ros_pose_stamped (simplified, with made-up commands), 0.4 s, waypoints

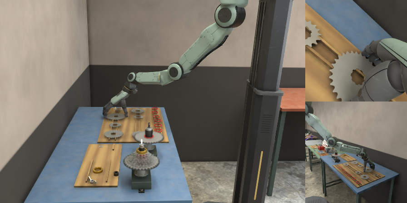R 677 -278 24, -9 -3 -100, 96 26 -10, 115, tips 16 11 152, 27 147 135, 5 146 137, -16 145 133. Base. Camera 297 1452 678, 9 -95 -30, -99 -10 2
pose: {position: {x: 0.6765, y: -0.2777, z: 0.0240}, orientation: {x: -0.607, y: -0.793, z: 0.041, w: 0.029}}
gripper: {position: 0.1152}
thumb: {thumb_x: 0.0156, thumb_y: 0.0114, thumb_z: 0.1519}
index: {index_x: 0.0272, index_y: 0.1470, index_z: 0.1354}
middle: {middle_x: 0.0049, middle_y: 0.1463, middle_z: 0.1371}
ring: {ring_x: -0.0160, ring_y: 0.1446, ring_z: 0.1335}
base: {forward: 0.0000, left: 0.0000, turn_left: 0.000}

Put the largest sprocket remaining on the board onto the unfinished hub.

pose: {position: {x: 0.6767, y: -0.2776, z: 0.0288}, orientation: {x: -0.607, y: -0.793, z: 0.040, w: 0.029}}
gripper: {position: 0.1010}
thumb: {thumb_x: 0.0175, thumb_y: 0.0204, thumb_z: 0.1526}
index: {index_x: 0.0269, index_y: 0.1427, index_z: 0.1374}
middle: {middle_x: 0.0050, middle_y: 0.1442, middle_z: 0.1378}
